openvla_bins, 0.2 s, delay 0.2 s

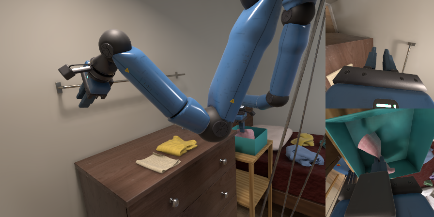R 556 151 1272, 22 95 23, 67 -32 66, 3. L -245 -26 564, -60 54 59, -39 -84 38, 22. Base. Camera 558, -10 -98 -18

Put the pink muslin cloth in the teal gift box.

135 133 137 131 128 124 12 128 128 128 128 128 128 60 128 128 128
